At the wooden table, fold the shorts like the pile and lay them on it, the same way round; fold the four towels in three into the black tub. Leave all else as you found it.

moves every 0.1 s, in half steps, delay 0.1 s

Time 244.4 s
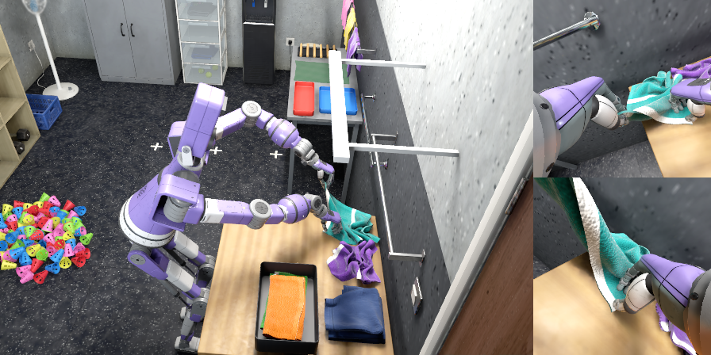C541 R583898620501600500599499512016t515531625i521561626m504562625r487564621e499829575 L579868659508596474400508500000t515460625i522449626m504453625r488453621e489799705

Rt500505500i500494500m500495500r500495500
R503504501t500505500i500493500m500495500r500495500
R503504501t500506500i500493500m500495500r500495500
R503504501t500506500i500493499m500495500r500495500
R503506498t500507499i500493498m500494500r500495500
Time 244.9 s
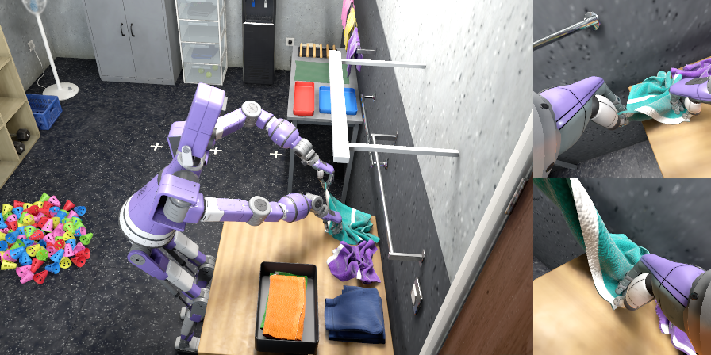C541 R584898620500600500599500512003t515536625i521553626m504555626r487557621e498829579 L579868659508596474400508500000t515460625i522449626m504453625r488453621e489799705

R502506499t499509499m500494499r500495500
Rt499504499m500494499r500495500
Rt500511496i499496498m500497498r500494500
Rt502525490i498488495m501494497
Rt504537482i498482491m501490494
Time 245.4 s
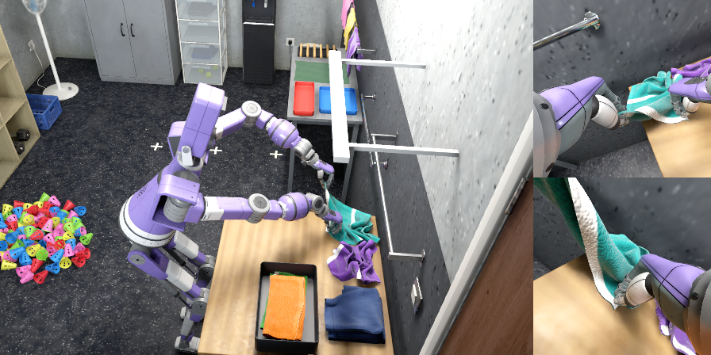C541 R585898620500600500599500512000t515539625i521548625m504550625r487549622e498828581 L579868659508596474400508500000t515460625i522449626m504453625r488453621e489799705

Rt505538480i498479489m501490494
Rt507535481
hold
hold
R496502498500498500500 L493502500
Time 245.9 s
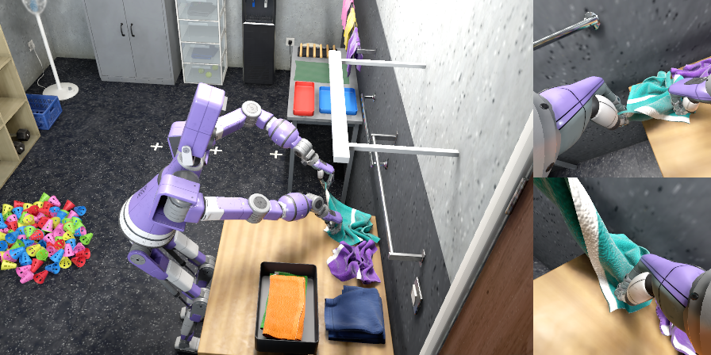C541 R585898620500600500599500512000t513546623i522549625m503548624r487547622e498828581 L579868659508596474400508500000t515460625i522449626m504453625r488453621e489799705

R491502496500494500500 L483506498
R487504494500492500500 L473508497
R484504493501490502500 L463510496
R482504492501488502500 L459512496
R479504492500486500500 L456514496
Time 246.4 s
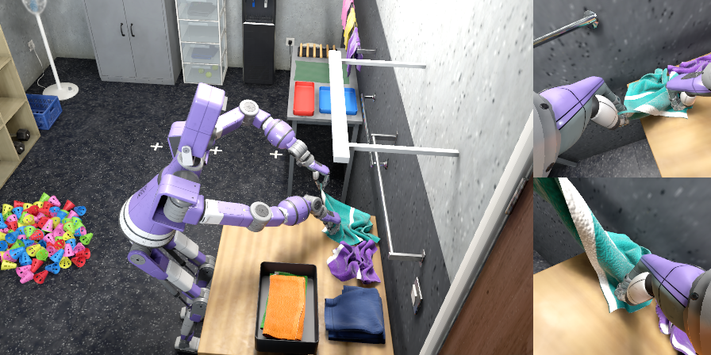C541 R582898619501600500598499520000t513546623i522549625m503548624r487547622e500831569 L572870658508596474400509500000t515460625i522449626m504453625r488453621e484800710

R476504491498484501500 L456512496
R476504491499484503500e504500456 L457512497
R479504492501486502500 L456514496
R479504492500486500500 L456514496
R479504492500486500500 L457512497e476504519
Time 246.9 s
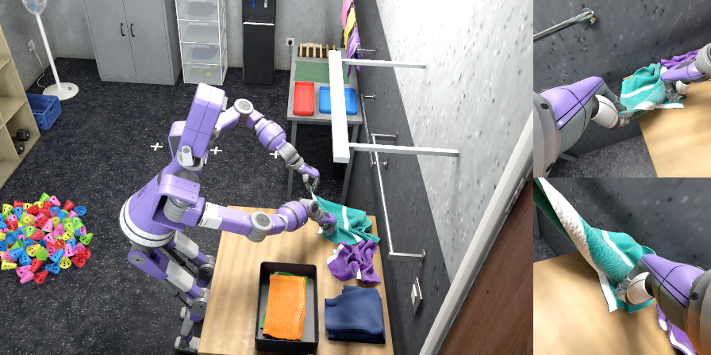C541 R576898617501600500594499533000t513546623i522549625m503548624r487547622e501832557 L560873657508596474400509500000t515460625i522449626m504453625r488453621e477803716

R480502493499488503500 L464510498e482500513
R484502493499490503500 L470510497
R490504494500492500500 L477506497
R494504497 L487504498
hold
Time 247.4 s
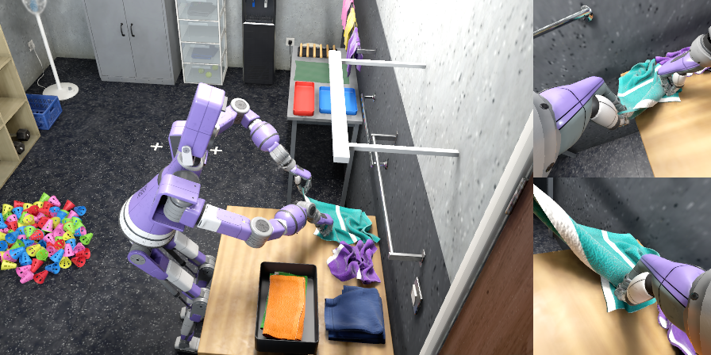C541 R573898616501600500591499540000t513546623i522549625m503548624r487547622e500832552 L553875657508596474400509500000t515460625i522449626m504453625r488453621e474803718

hold
L501502502
hold
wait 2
L504498507
L510498513
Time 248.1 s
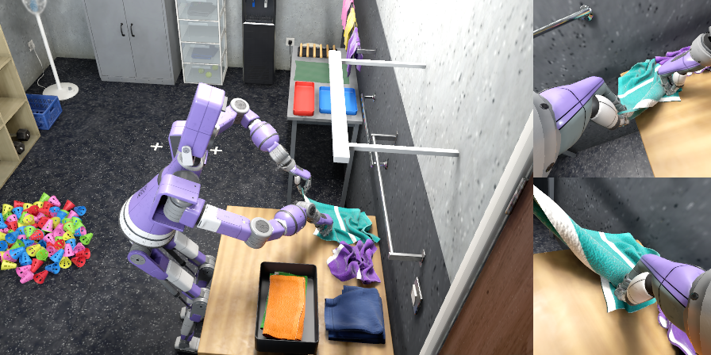C541 R573898616501600500591499540000t513546623i522549625m503548624r487547622e500832552 L553875657508596474400508500000t515460625i522449626m504453625r488453621e474803718

L512498516
L513498514
L514496515
L511496515
L508498509
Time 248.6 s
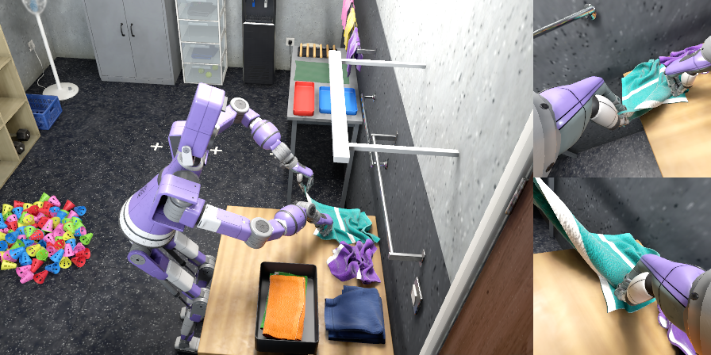C541 R573898616501600500591499540000t513546623i522549625m503548624r487547622e500832552 L556874661508596474400508500000t515460625i522449626m504453625r488453621e474802718

L502500503
hold
hold
R497494499499506503500
R496484498499512503500t505523487i497486493m501496497r500504501
R497480499500518500500t503501498i499501499m500508501r500511501
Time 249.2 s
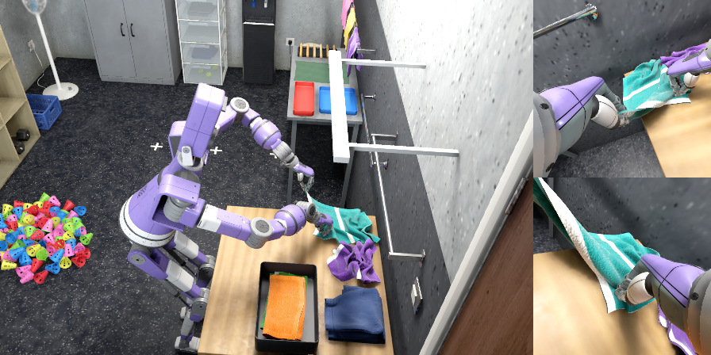C541 R572897616500600500593500538000t513546623i522549625m503548624r487547622e501832552 L557874662508596474400508500000t515460625i522449626m504453625r488453621e474802718

R497484499499522498500t502480502i499518501m500516501r499519500
R496490500500526500500t501476503i498521501m500514501r500514500
R496492500500528500500t502477503i500517501m501514501r501508499
R497496502500528500500i499508500r501506500
R497496502500528500500m501504500
